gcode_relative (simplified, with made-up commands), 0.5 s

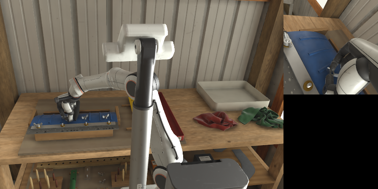R 604 447 81, -1 2 -100, 85 53 0, 4, tips 24 47 154, 26 81 157, 9 64 89, -14 60 80, -31 60 72. Base. Camera -583 269 861, 87 -18 -47, -17 -98 6

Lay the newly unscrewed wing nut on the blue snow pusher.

G91 G1 X0.3 Y0.2 Z-5.5 A0.0 B0.0 C0.0 S6.9
M100 (thumb) -0.9 -6.4 0.8
M100 (index) -0.7 7.0 2.2
